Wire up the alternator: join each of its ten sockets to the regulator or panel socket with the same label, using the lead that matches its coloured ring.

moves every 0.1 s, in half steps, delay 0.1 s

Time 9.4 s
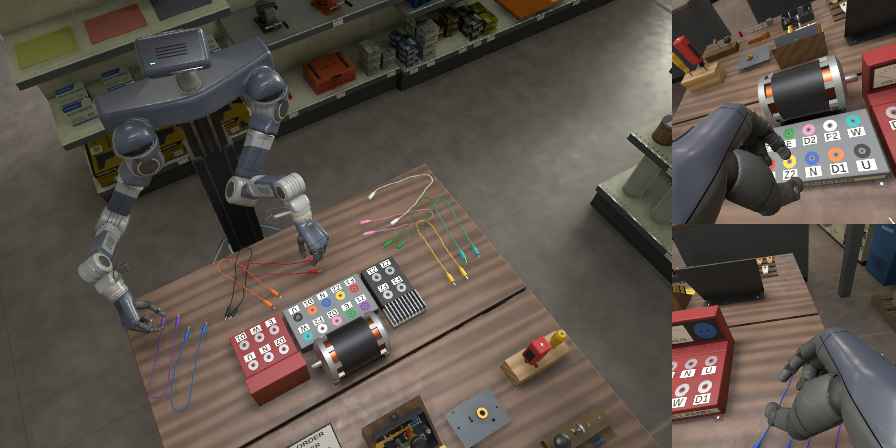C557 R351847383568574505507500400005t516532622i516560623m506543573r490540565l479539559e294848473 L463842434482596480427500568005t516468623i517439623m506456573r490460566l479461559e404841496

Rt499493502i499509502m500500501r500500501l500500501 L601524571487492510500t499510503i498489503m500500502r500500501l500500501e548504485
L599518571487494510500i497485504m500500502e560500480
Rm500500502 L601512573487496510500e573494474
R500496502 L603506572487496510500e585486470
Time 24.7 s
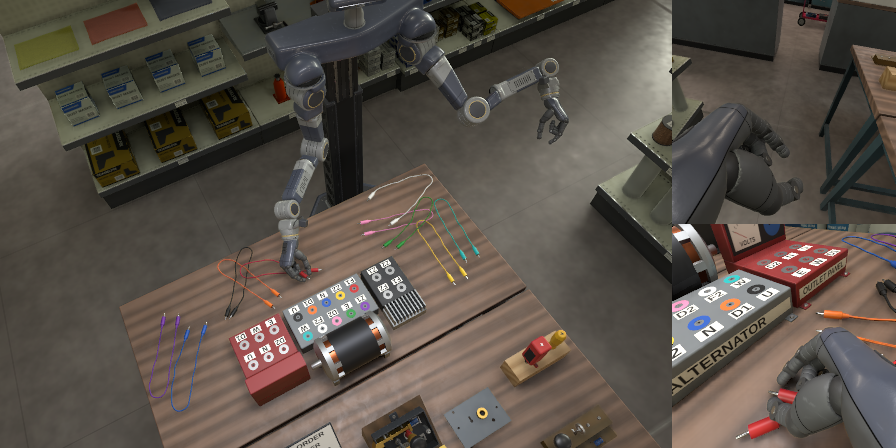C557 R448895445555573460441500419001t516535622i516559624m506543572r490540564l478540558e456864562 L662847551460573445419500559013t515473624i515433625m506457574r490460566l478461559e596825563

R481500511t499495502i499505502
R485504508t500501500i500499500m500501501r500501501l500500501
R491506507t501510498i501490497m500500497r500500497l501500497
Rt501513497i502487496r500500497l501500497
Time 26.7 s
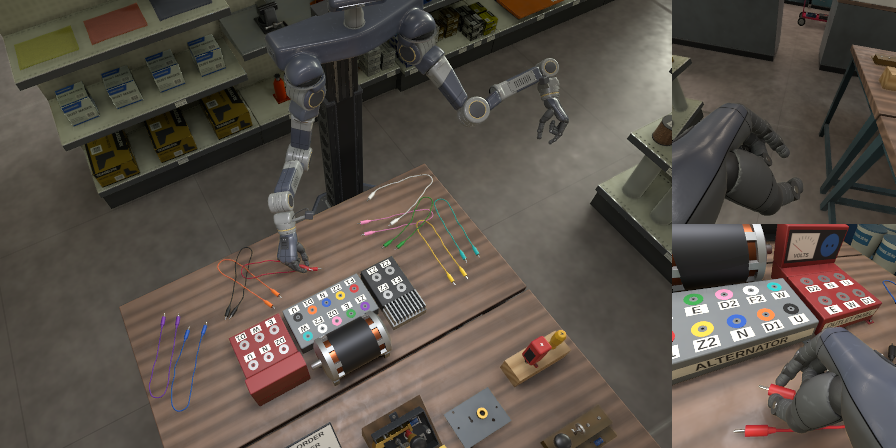C557 R451876444536593492478500402001t516536623i516559624m506545564r490543557l478541552e436860544 L662847551460573445419500559013t515473624i515433625m506457574r490460566l478461559e596825564

R544454484503458538500t500503499i500497499e457468427
R550460483499458536500m500500501e468466430
R552464485497460537500r500499501l501500501
R554468484493460537500t500502500i500498500
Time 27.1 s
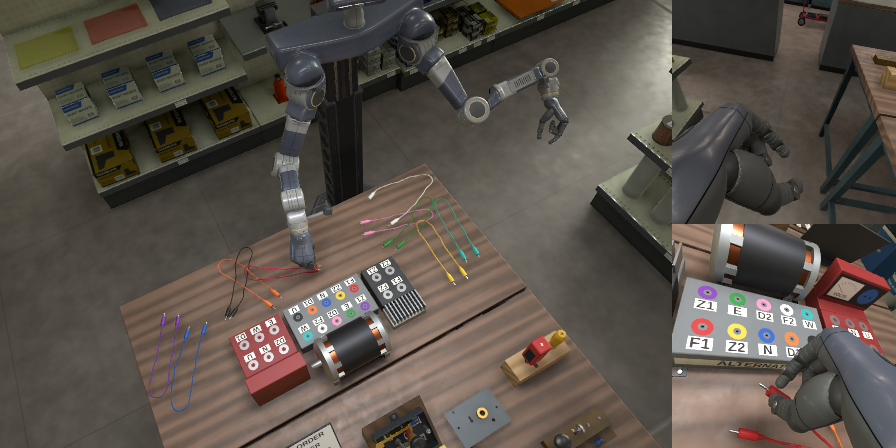C557 R461867441508600501510500400000t516538623i516557624m506544564r490543556l478542551e429853529 L662847551460573445419500559013t515473624i515433625m506457574r490460566l478461559e596825564

R558474484491458538500t500503499i501496499
R547482487492466529500t499499502i500501502m500499510r500498509l500498508
R522492495494484513500t499499502i500501502
Rt499499502i499500502
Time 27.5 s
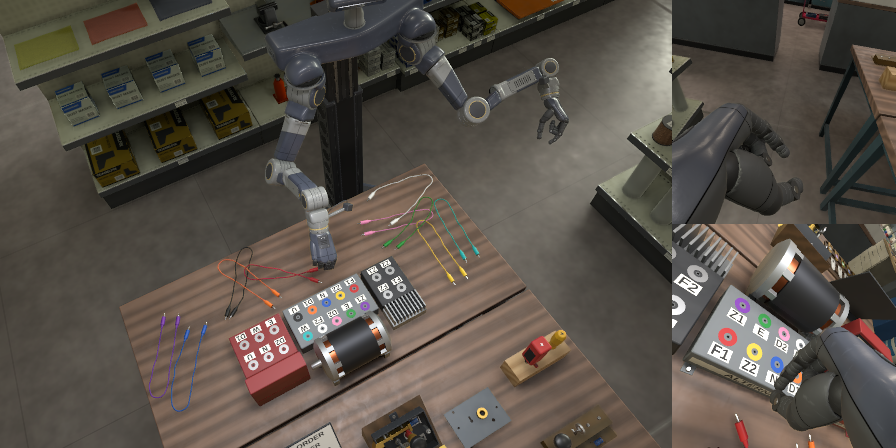C557 R471863437484599494536500407000t515538624i516557625m506543572r490540564l478539558e428848520 L662847551460573445419500559013t515473624i515433625m506457574r490460566l478461559e596825564

Rt500504500i500496500
R498498502500500500500t500505500i501494500
Rt500504499i501495499l501500499 Lt500502500i500497501
Rt501508497i502491497m500500497r500500497l501500498 Lt499512502i499486502
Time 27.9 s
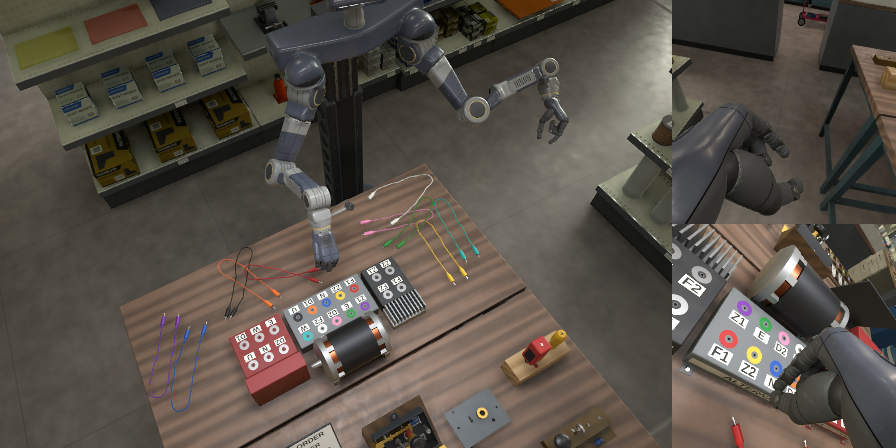C557 R471862437484599494536500407000t515541625i517553626m506543574r490540566l478539560e429848520 L661847551460573445419500559013t515473624i515433625m506457574r490460566l478461559e596825564

Rt501510496i502489496l501500497 Lt499526501i499473501
Rm500500497r500500497 Lt500533499i500471499
Rm500500497r500500497l500500497 Lt501527497i501476497
Ri501491497m500500497r500500497
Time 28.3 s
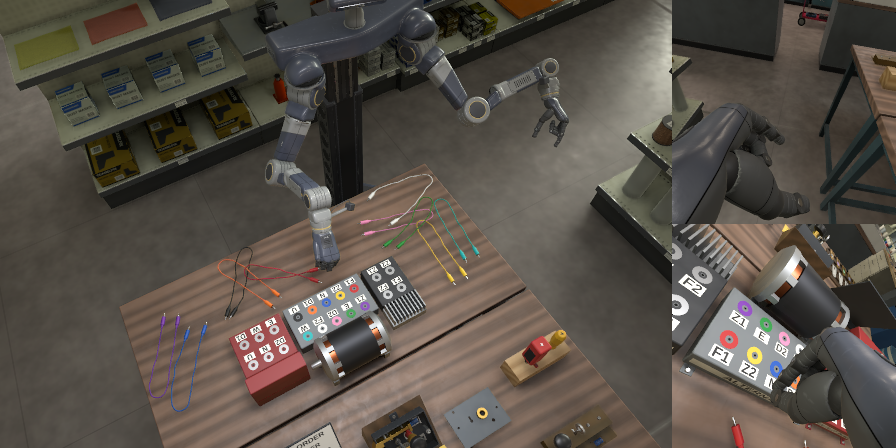C557 R471862437484599494536500407000t515542624i518552626m506544571r490540563l479540557e429848520 L662847551460573445419500559057t515502625i514403626m506457574r490460566l478461559e596825564

Rm500500497r500500497l500500498
Rt501508497i501492497m500500497r500500497l500501498
Rm500500497l500501498
Rt500504498i500496498m500500497r500500498
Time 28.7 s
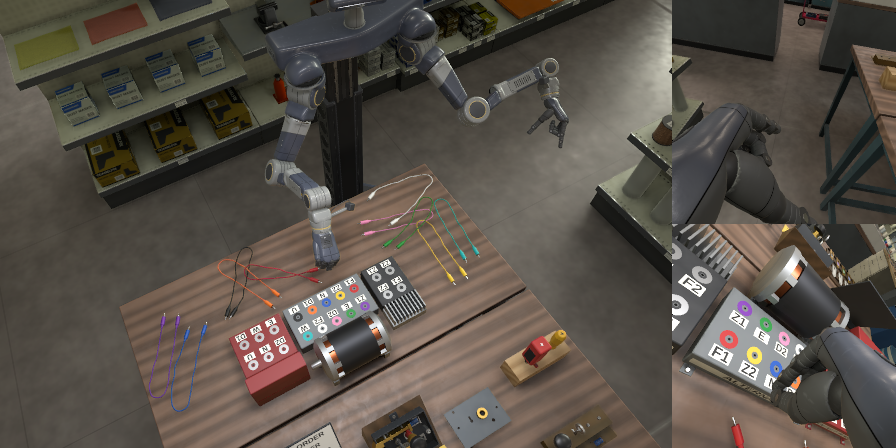C557 R471862437484599494536500407000t515542624i518552626m506544566r490540559l479540554e429848520 L662847551460573445419500559070t515512623i515397625m506457574r490460566l478461559e596825564

Rt500500499i500502500m500500499l500500499
Rt499485502i497519503m500500502
Rt499467504i498534503m500500505r500500502l501499501
Rt500455501i498544499m500500506r500501505l500500503
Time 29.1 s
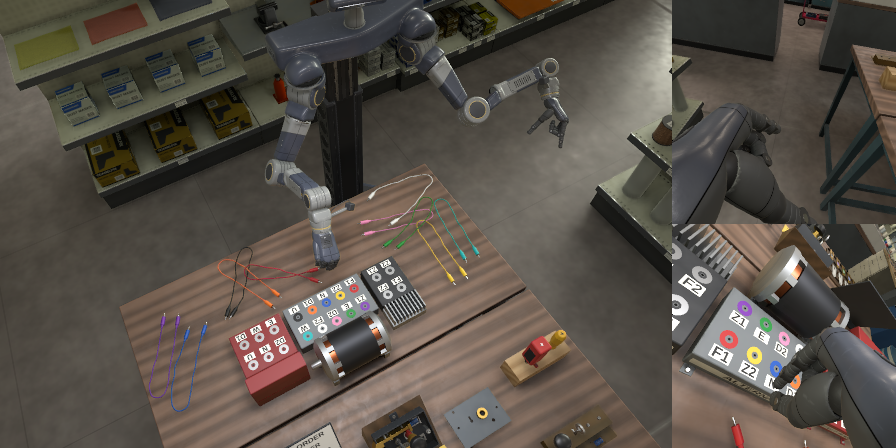C557 R471862437484599494536500407015t514528626i516570629m507544567r490540558l479540553e429848520 L662847551460573445419500559070t515512623i515397625m506457574r490460566l478461559e596825564

Rt501462497m500500507r500500505l500499503
Rt501475495i500522495
Ri500511497r500500502l500500502
Ri500506498r500500502l500500502
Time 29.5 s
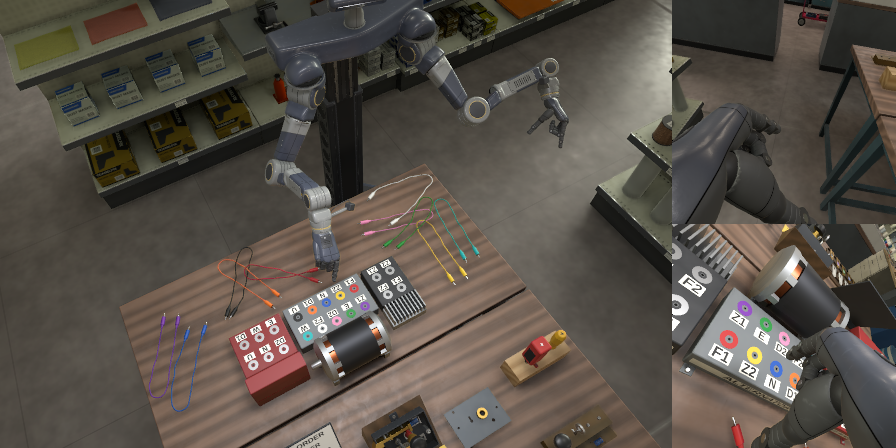C557 R471862437484599494536500407071t515489623i515604624m506543574r490540563l478539556e429848520 L662847551460573445419500559070t515512623i515397625m506457574r490460566l478461559e596825564

hold
Rr500500502l500500502
Rt500501500
hold
Rl501500501
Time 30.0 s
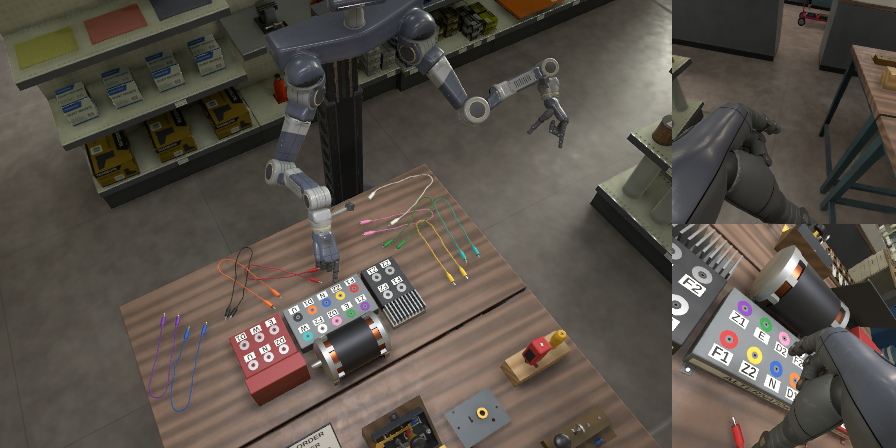C557 R471862437484599494536500407073t515487623i515606623m506543574r490540566l478540559e429848520 L662847551460573445419500559070t515512623i515397625m506457574r490460566l478461559e596825564

hold
hold
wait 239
R485498506t500505502i500498501 Lt500496501i500502500
R469494510500502500500t500513502i500490502 Lt500486501i500510501
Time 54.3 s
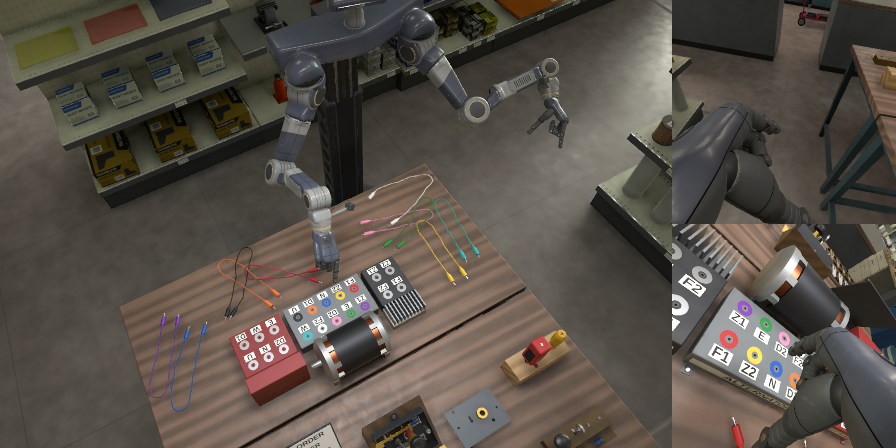C557 R470862437484599494536500407072t515488623i515606623m506543574r490540566l479539559e428848521 L662847551460573445419500559070t515512623i515397625m506457574r490460566l478461559e596825564

R454490515500512498500t500514501i500488502 Lt500484500i500512501
R440492519501524496500i500488501 Lt500487496i500509499
R430506520503538492500 Lt500490491i500509491
R428522520502548486500i500498498 Lt500489484i500510485
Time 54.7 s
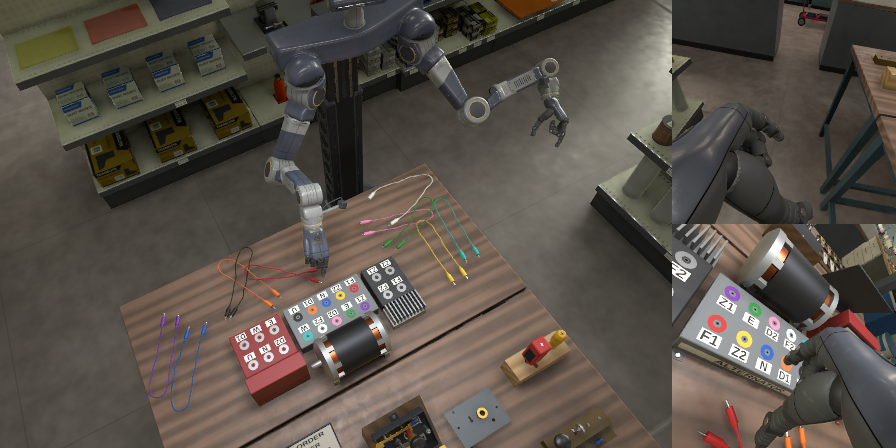C557 R460861440486599496524500403049t515504627i515590627m506543574r491540566l479539559e427851527 L662847551460573445419500559045t516494622i515410625m506457574r490460566l478461559e596825564

R438544519501552480500t500500497i500495490 Lt500490486i500510484
R452562515500550474500t500505493i500491485 Lt501489491i501509490
R467574511498544468500t501511485i501490483 Lt501490497i502510496
R479580507493538463500t500510484i501491490e537528563 Lt500495499i501510499
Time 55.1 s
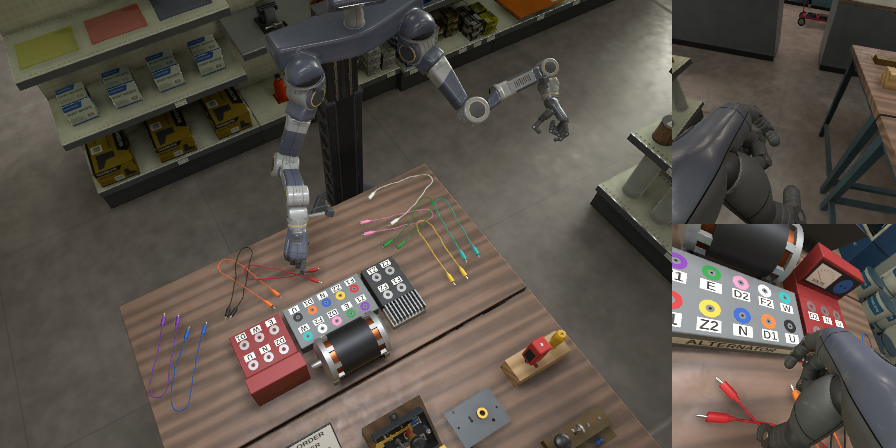C557 R448872444503600499486500401040t515508621i515581614m506543574r490540566l479539559e434858539 L662847551460573445419500559025t517481607i516424608m506457574r490460566l478461559e596825564

R485576506490530455500t501510488i502490496 Li501505500
R489568506485522454500t501510495i501490499 Li500503500
R491554505487514461500t501510499i500495500
R494538503490508471500t501507500i500498500 Lt501497500
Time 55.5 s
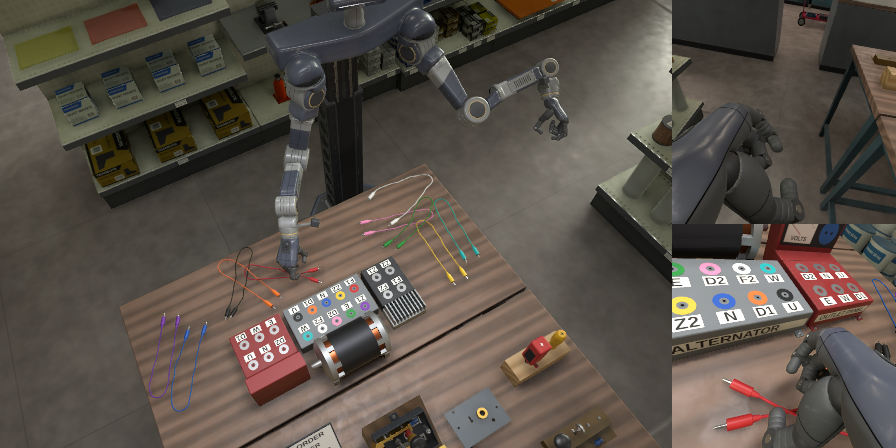C557 R446888444534593488466500406020t517521607i517569608m506543574r490540566l479539559e443862552 L662847551460573445419500559018t516477606i517432608m506457574r490460566l478461559e596825564

R496520503494504485500t499499499i500498499m500500499 Lt500499499i500502499
Rt500496499i501497500m499500500 Lt501494498i501507497m500500498r500500498l501500498
Rt500501500i500498500 Lt500499500i500502500m500499500r499500500l501500500
R498498500500500500500m500500501 Lt501495499i501504499m500500499r500500498l500500499
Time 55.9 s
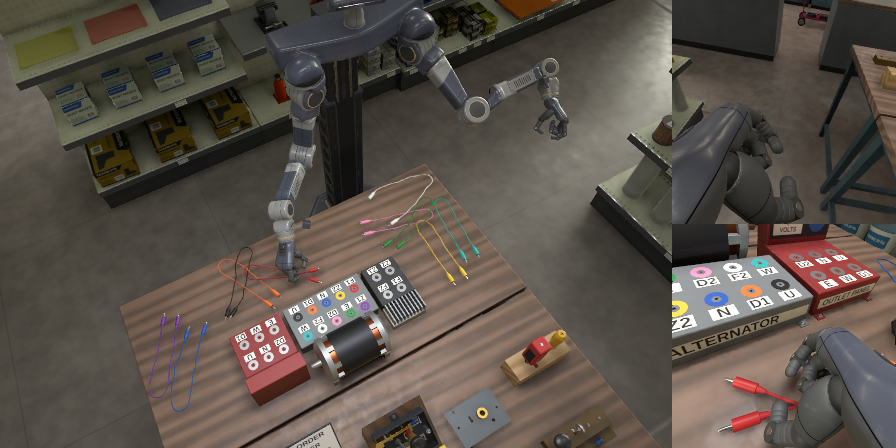C557 R446892445542589483463500407018t517523606i518567607m506543574r490540566l479539559e444863554 L662847551460573445419500559012t517474605i518436606m506457573r490460565l479461559e596825564

Lt500501501i499496501m500500502r500500501l500500501
R502500500t500501499i500497499 Lm500500501
R521500493500498500500t500502500i500498500 Lt500502501i499496501
R542500486500496500500t500503499i500497499m500500499
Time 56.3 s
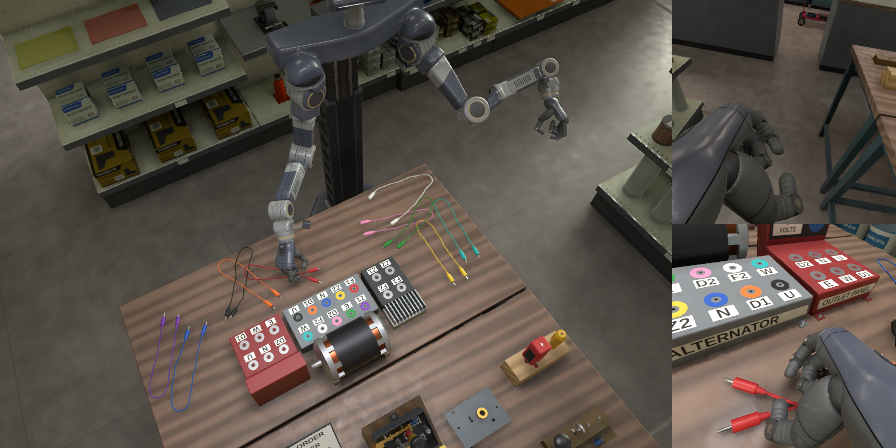C557 R447892444542589484463500407013t517526606i518565607m506543574r490540566l479539559e444863553 L662847551460573445419500559013t517473606i517433607m506456574r490460566l479461559e596825564

R550500483500496500500t501508497i501493497m500500497r500500497l500500498
R548502483500496500500t500501500i500499500m500501500r499500500l500499500
R529512490t500499501i499502501m500500501
R508522497t500497502i499504502r500500502l500500501
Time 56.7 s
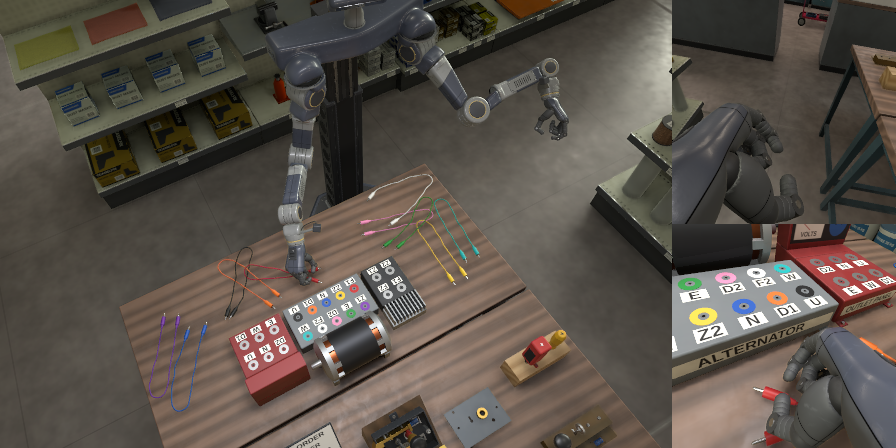C557 R457892440543589485467500406007t517531605i518562606m506544573r490540565l479539559e443862550 L662847551460573445419500559014t517474606i517432608m506456574r490460566l479461559e596825564

R498528502
R496526503
R489516506
R481508507t500504500i500496500
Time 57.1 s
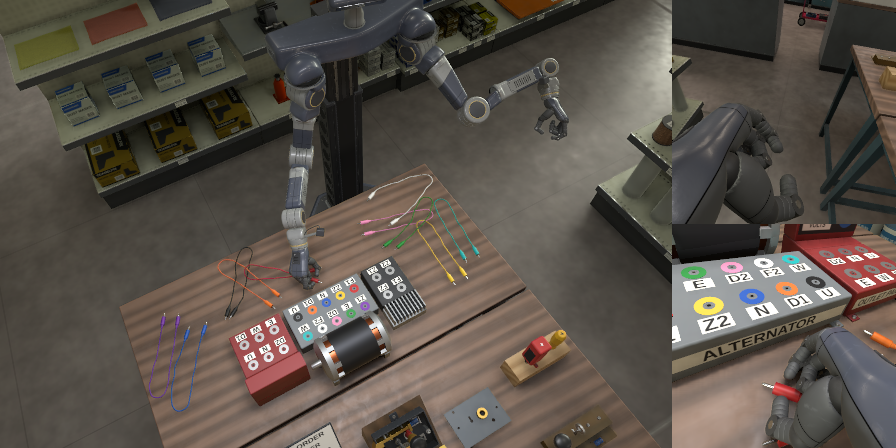C557 R457898440543589485466500406010t518529607i518564608m506543574r490540566l479539559e444862551 L662847551460573445419500559014t517474606i517432608m506456574r490460566l479461559e596825564

R483512506t499505500i501495500
R491516505i501495500
Rt498502500i501495500
Ri500495500
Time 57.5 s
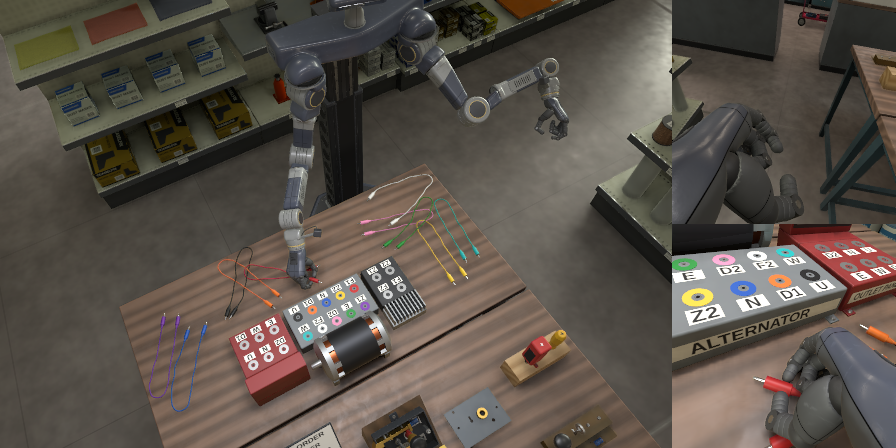C557 R455900441543589485466500406003t518533607i519559608m506543574r490540566l479539559e444863552 L662847551460573445419500559014t517474606i517432608m506456574r490460566l479461559e596825564

Rt499501498i500497498m500500499r500500499
R498502502t500506496i501493496m500500497r500500497l500500497
Rt501511494i502490494l501500497
Rt500506497i501495497m500500497r500500497
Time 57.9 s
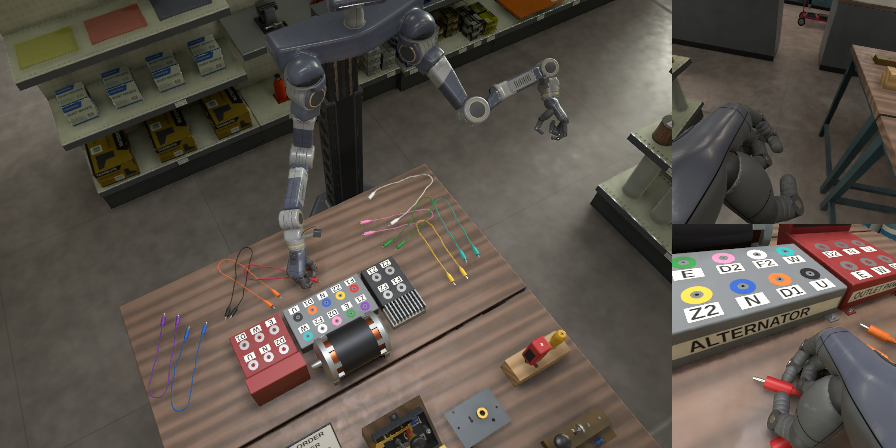C557 R455900441543589485466500406002t518534605i519557607m506543572r490540564l479539558e444863552 L662847551460573445419500559014t517474606i517432608m506456574r490460566l479461559e596825564

Rt500504499i501496499m500500497r500500497l501501498
R498496502m500500497r500500497l500500498
R496480503m500500497r500500497l500500498
R492460501i501495498m500500497r500500497l500500498
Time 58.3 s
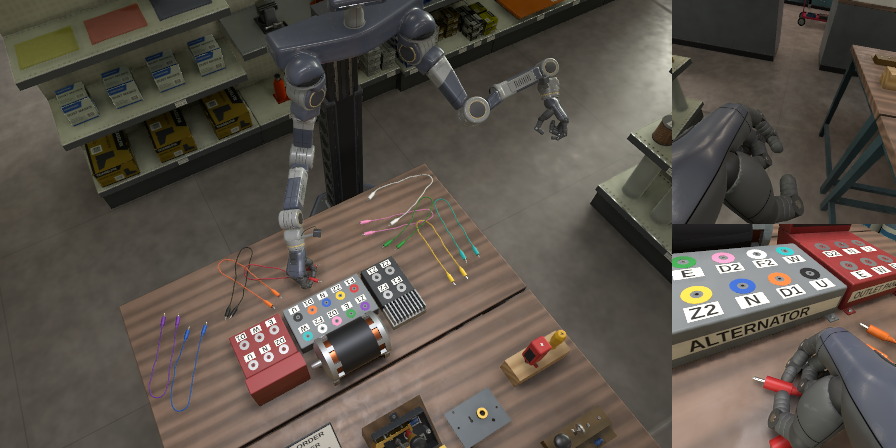C557 R455899441543589485466500406002t518534606i519558608m506543568r490540561l479540555e444863552 L662847551460573445419500559014t517474606i517432608m506456574r490460566l479461559e596825564

R486438500498498500500t501506498i501494497m500500497l500501498
R480420501500492500500m500500497r500501498l500501498e471492480
R470398502500486500500e451486466
R460386502500480498500t501506497i501493497m500501498r499501498l500501498
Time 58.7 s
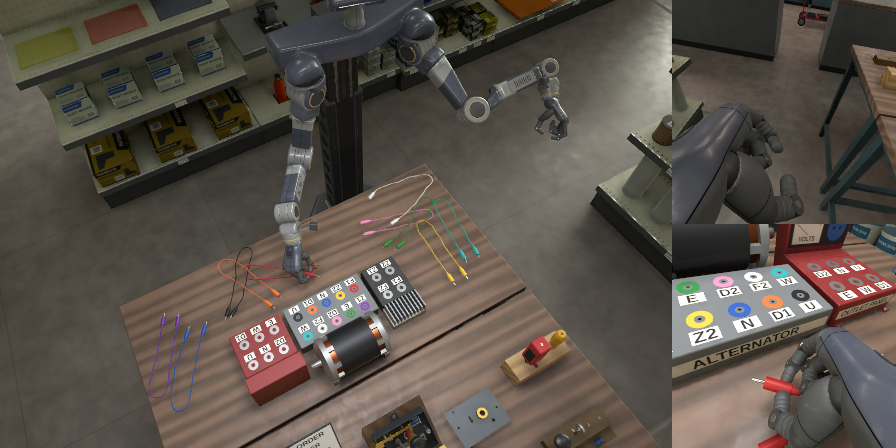C557 R451881441543589487471500404001t518534606i519557608m507543564r491540558l479541552e438861548 L662847551460573445419500559014t517474606i517432608m506456574r490460566l479461559e596825564

R456382502500476498500t501507496i501492496
R452382503500476500500t501509496i501491496m500501499r499501499l500501499
R450382503500476500500t501510495i501490494r500502499
R450384503502476500500t501509496i501491495e423440442
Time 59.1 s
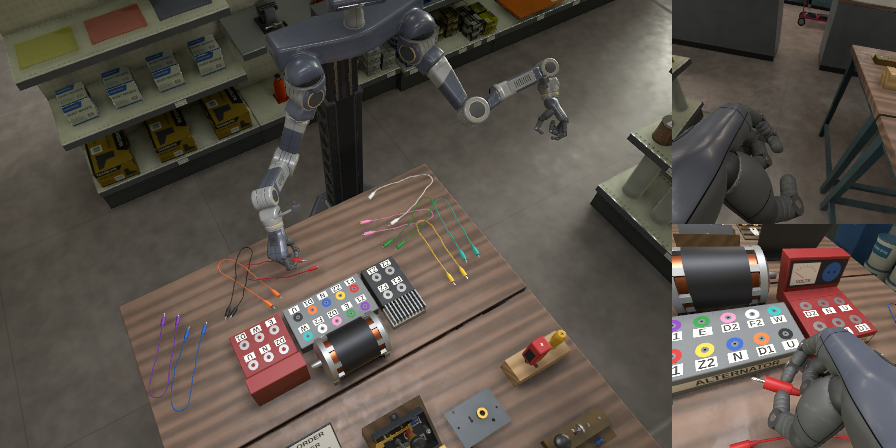C557 R442859442545589493486500401002t518534606i519557608m506545563r490541556l478542551e424853536 L662847551460573445419500559014t517474606i517432608m506456574r490460566l479461559e596825563

R448384503502476500500t501507497i501493496e423430444
R448384503500478498500t501505497i501495497e432424447
R448384503500478498500
R450384503500478500500
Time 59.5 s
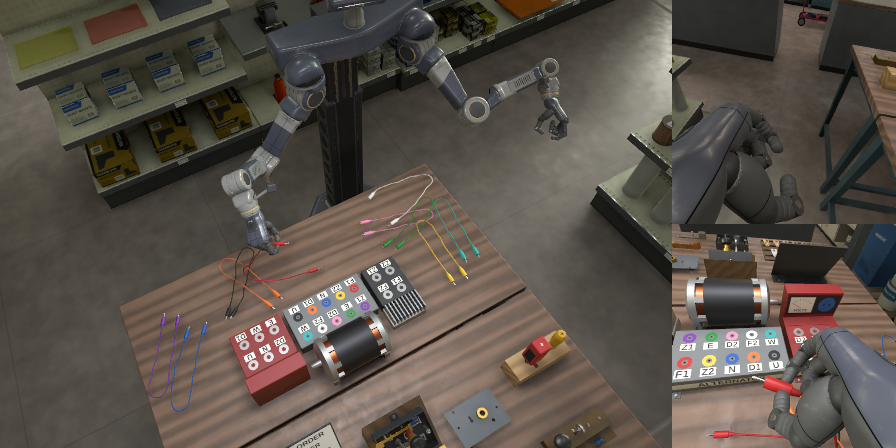C557 R431834443546589502504500400002t518534606i518557608m507545563r490543556l478542551e408837525 L661847551460573445419500559014t517474606i517432608m506456574r490460566l479461559e596825563

R454382502500476500500t500506498i501494497
R460380502500476500500t501507497i502492496
R470378502500478500500t501509496i502491495e468390458
R480376503500478500500t501510495i502490494e464376475
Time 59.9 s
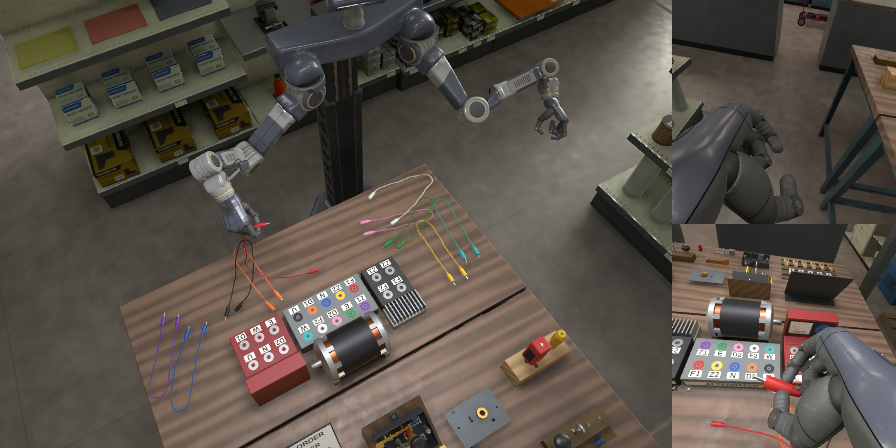C557 R421808443545589510522500402002t518534606i519557608m507545563r490543556l478542551e400815515 L661847551460573445419500559014t517474606i517432608m506456574r490460566l479461559e596825564

R488374502500478500500t501511495i501489494e471366482
R494372503498478500500t502513494i502488493e491366477
R500372502498478500500
R509378507500478500500
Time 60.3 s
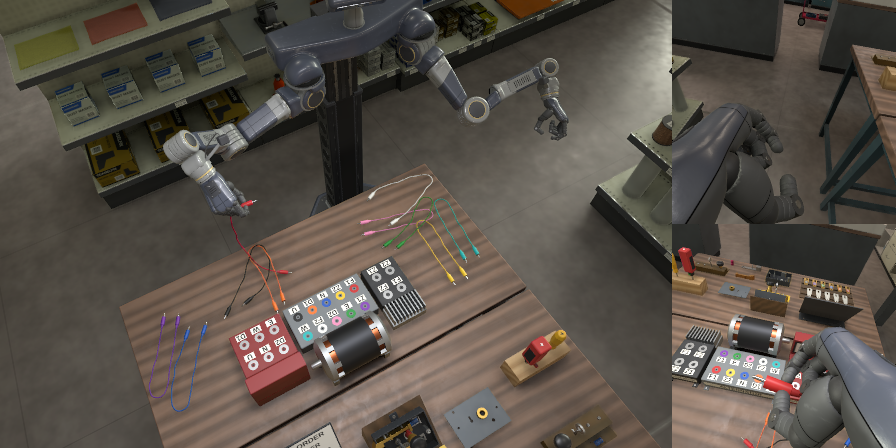C557 R419781443542589517538500408001t518535606i518556608m507545563r490543556l478542551e398786510 L661847551460573445419500559014t517474606i517432608m506456574r490460566l479461559e596825563

R518416514500484500500t501512494
R512466512500492500500
hold
hold
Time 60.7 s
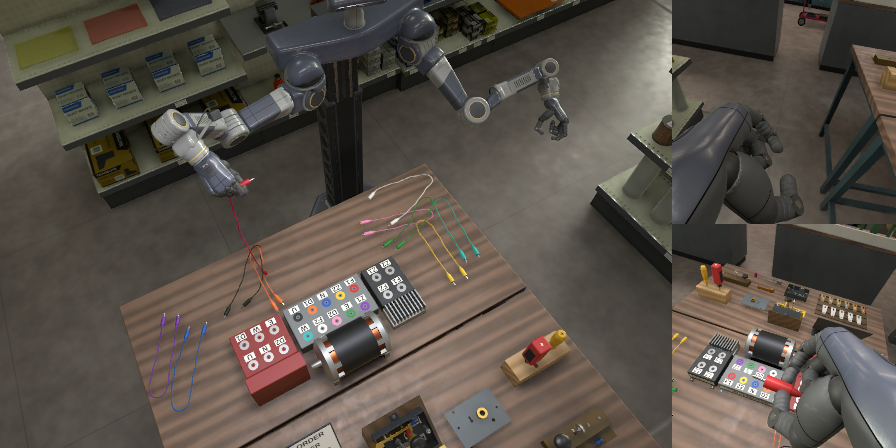C557 R422767445540589522547500412001t518535606i519556608m507545563r490543556l478542551e402776507 L662847551460573445419500559014t517474606i517432608m506456574r490460566l479461559e596825563

hold
hold
hold
hold
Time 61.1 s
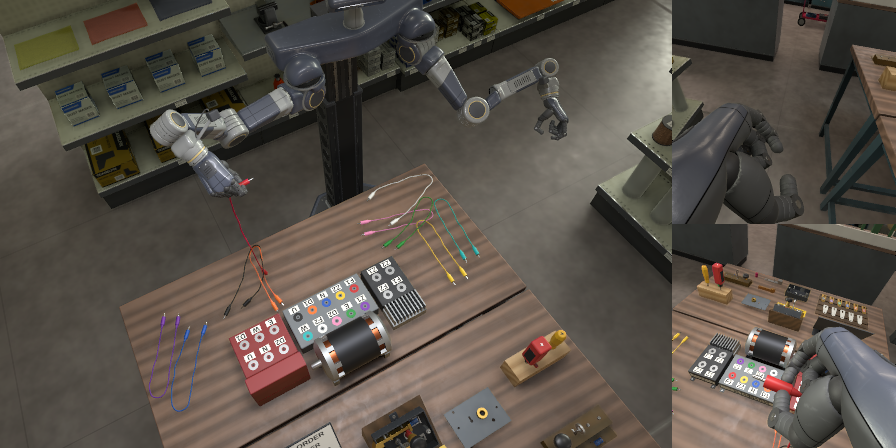C557 R421767445540589522547500412001t518535606i519556608m507545563r490543556l478542551e402776507 L661847551460573445419500559014t517474606i517432608m506456574r490460566l479461559e596825563

R503498506
R503498506
hold
hold
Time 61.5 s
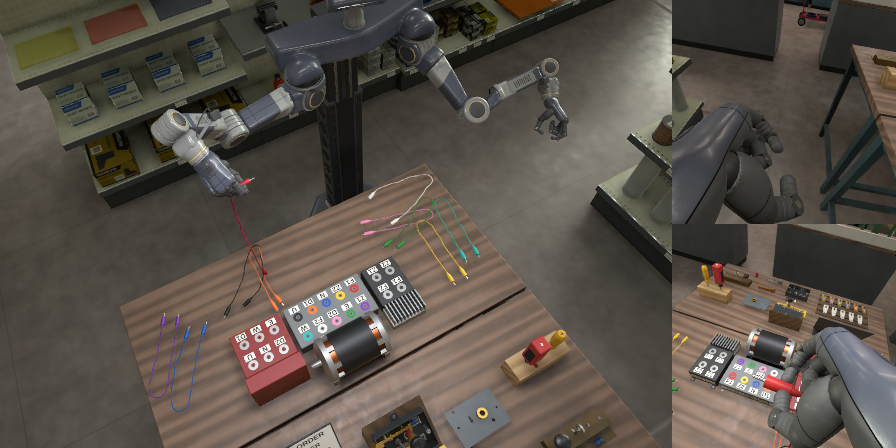C557 R421767445540589522547500412001t518535606i519556608m507545563r490543556l478542551e401776507 L661847551460573445419500559014t517474606i517432608m506456574r490460566l479461559e596825563

hold
R504498497500518498500e484510516
R505498491501538494500
R504500487502544488500e475530524
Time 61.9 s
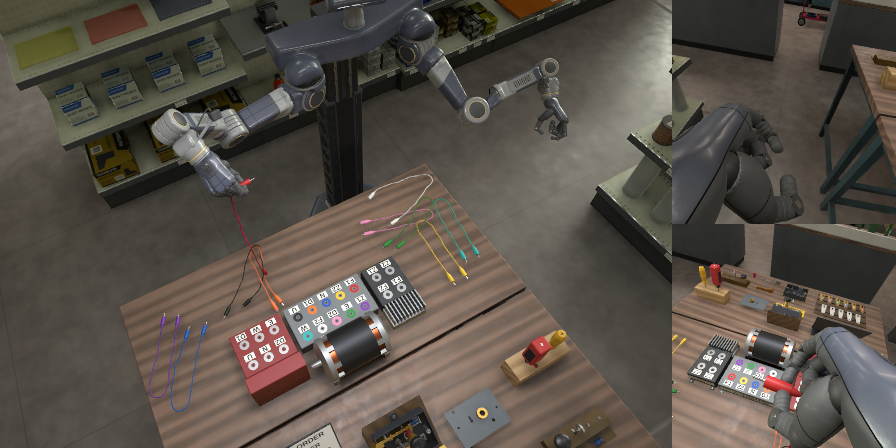C557 R422767444543588518539500408001t518535606i519556608m507545563r490543556l478542551e398779510 L661847550460573445419500559014t517474606i517432608m506456574r490460566l479461559e596825563

R502498486504544483500
R496490488503544479500
R491480491501544478500
R485470496499542478500
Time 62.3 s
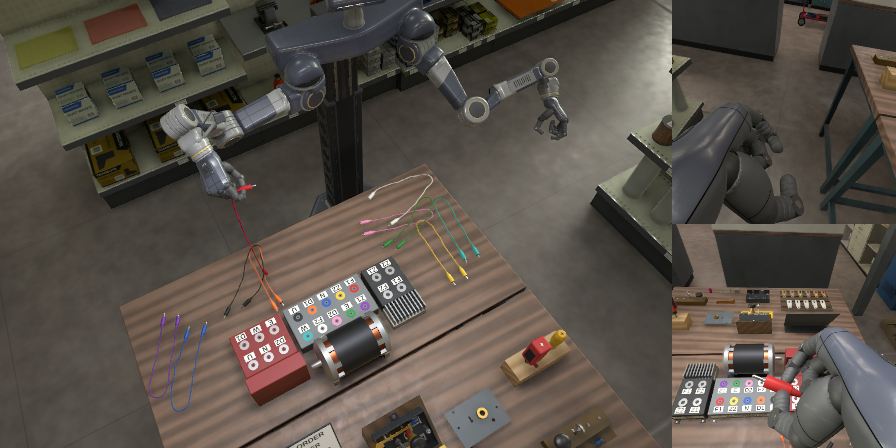C557 R422765440558581503506499400001t518535606i519556608m507545563r490543556l478542551e395785514 L661847551460573445419500559014t517474606i517432608m506456574r490460566l479461559e596825563

R480462499499542480500
R478458501497544480500
R476456501495542478500
R477458505493530479500e488500518
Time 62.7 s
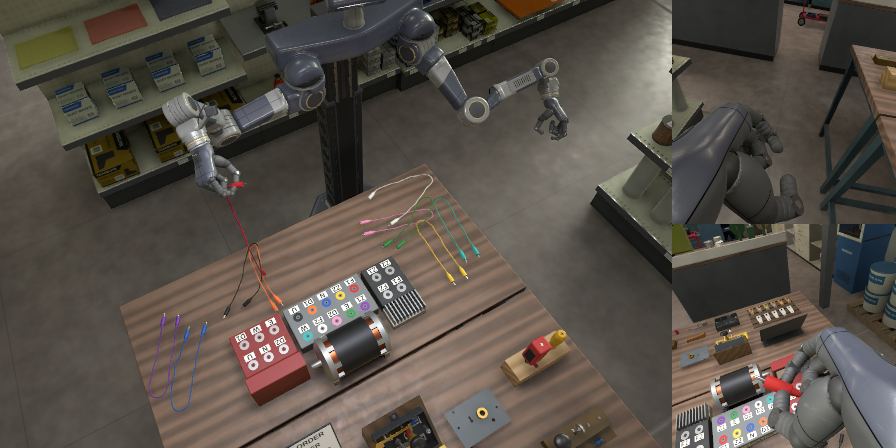C557 R418757438568571481474500404001t518535606i519556608m507545563r490543556l478542551e392786518 L661847551460573445419500559014t517474606i517432608m506456574r490460566l479461559e596825563

R479458509493516481500e492492513
R480458513496506486500
R482460513497502492500
R491474509
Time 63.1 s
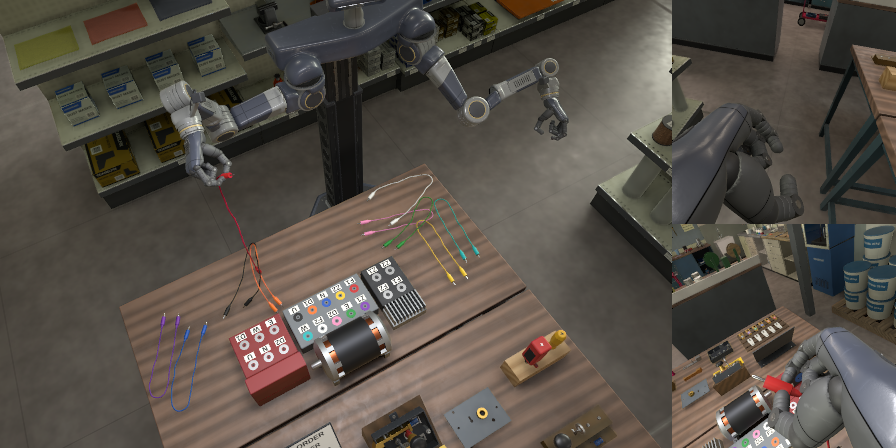C557 R414748439573561471463500407001t518535606i519556608m507545563r490543556l478542551e391783520 L661847551460573445419500559014t517474606i517432608m506456574r490460566l479461559e596825564

hold
R501498504
hold
hold
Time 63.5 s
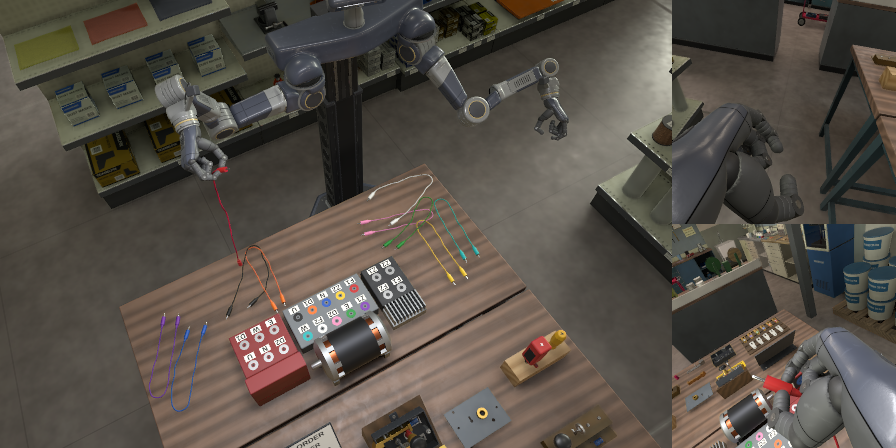C557 R413746440574561470463500407001t518535606i519556608m507545563r490543556l478542551e391782520 L661847551460573445419500559014t517474606i517432608m506456574r490460566l479461559e596825564

hold
R499498504
hold
hold
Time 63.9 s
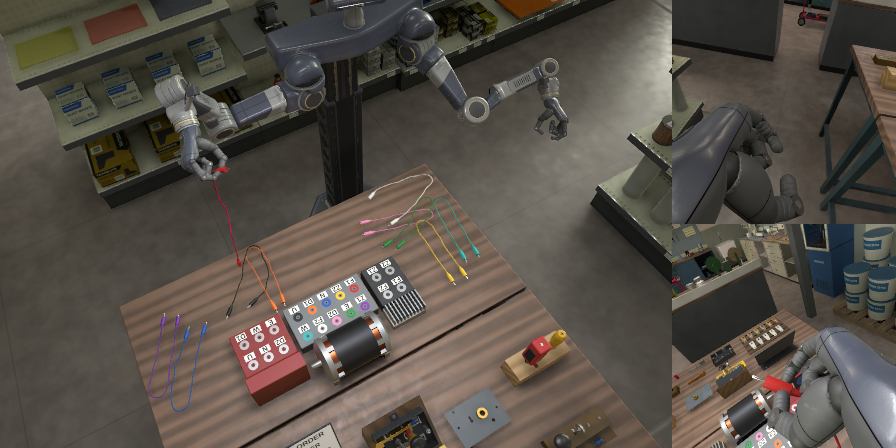C557 R413746440574561470463500407001t518535606i519556608m507545563r490543556l478542551e391782520 L661847551460573445419500559014t517474606i517432608m506456574r490460566l479461559e596825564

hold
hold
hold
hold
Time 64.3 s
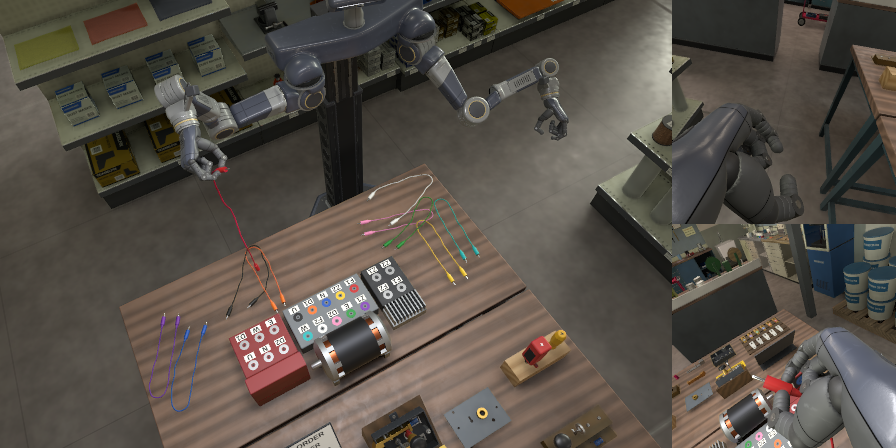C557 R413746440574561470463500407001t518535606i519556608m507545563r490543556l478542551e391782520 L661847551460573445419500559014t517474606i517432608m506456574r490460566l479461559e596825564

hold
hold
hold
hold
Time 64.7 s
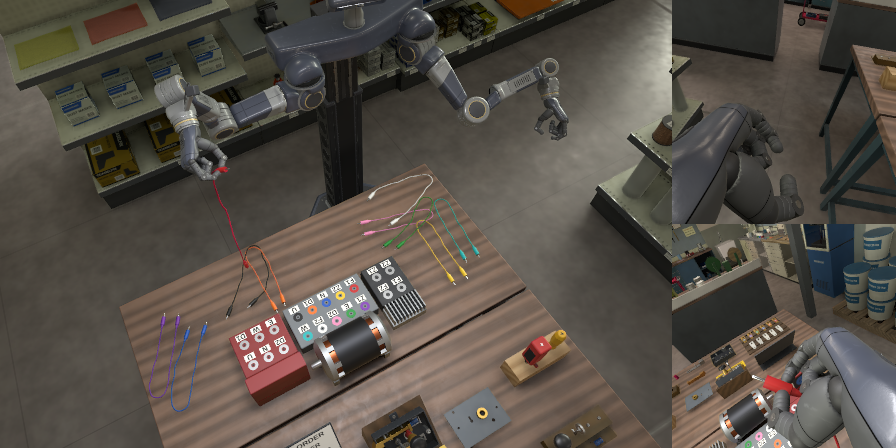C557 R413746440574561470463500407001t518535606i519556608m507545563r490543556l478542551e391782520 L661847551460573445419500559014t517474606i517432608m506456574r490460566l479461559e596825564

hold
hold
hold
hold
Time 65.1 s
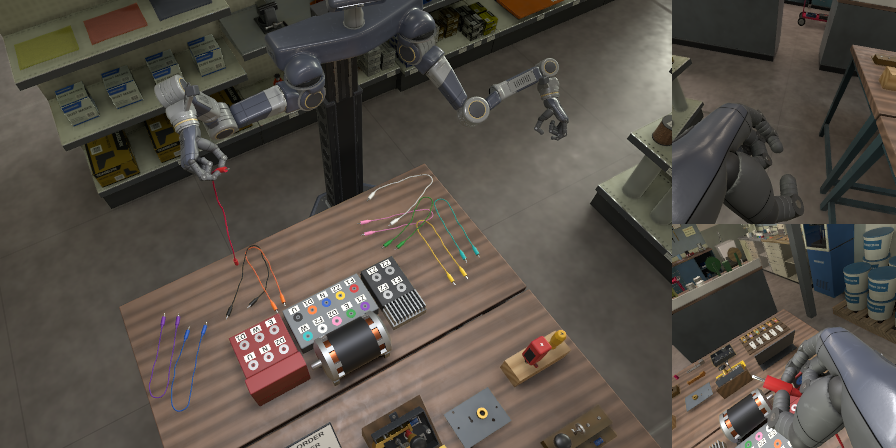C557 R413746440574561470463500407001t518535606i519556608m507545563r490543556l478542551e391782520 L661847551460573445419500559014t517474606i517432608m506456574r490460566l479461559e596825564

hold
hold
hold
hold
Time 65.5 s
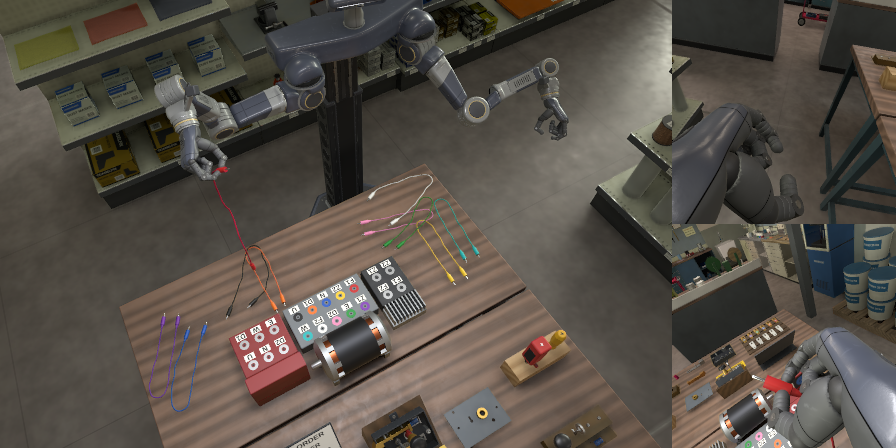C557 R413746440574561470463500407001t518535606i519556608m507545563r490543556l478542551e391782520 L661847551460573445419500559014t517474606i517432608m506456574r490460566l479461559e596825564

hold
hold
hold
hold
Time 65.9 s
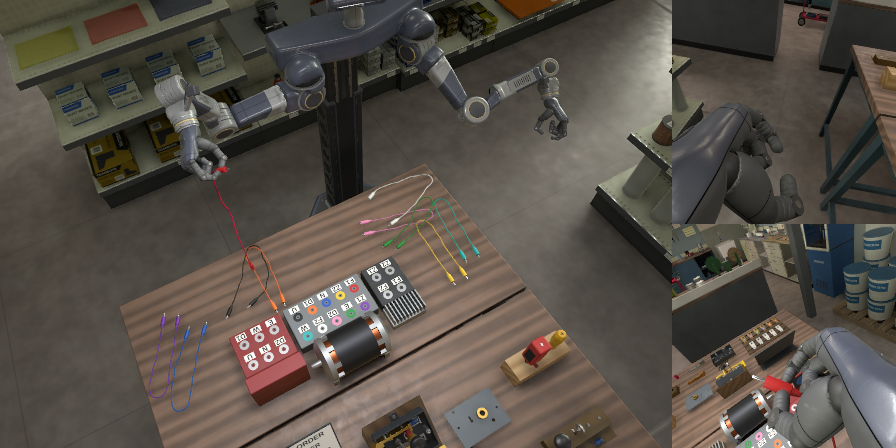C557 R413746440574561470463500407001t518535606i519556608m507545563r490543556l478542551e391782520 L661847551460573445419500559014t517474606i517432608m506456574r490460566l479461559e596825564

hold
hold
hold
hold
